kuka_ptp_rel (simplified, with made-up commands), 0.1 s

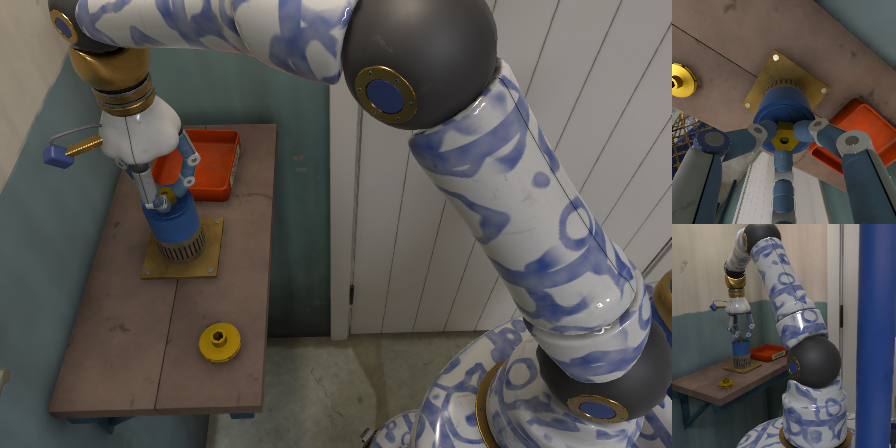R joints 41 33 -10 76 6 72 53, 416 -389 123, -1 0 -100, -25 -97 0, 17, tips 0 -16 146, 14 10 146, -15 8 146. Torso joints 495. Base. Camera 363 114 632, -21 -59 -78, -94 33 1

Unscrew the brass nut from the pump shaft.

PTP_REL {A1 1.19, A2 -0.42, A3 2.08, A4 0.73, A5 -1.50, A6 -0.87, A7 -10.60}
GRIP(12.8)
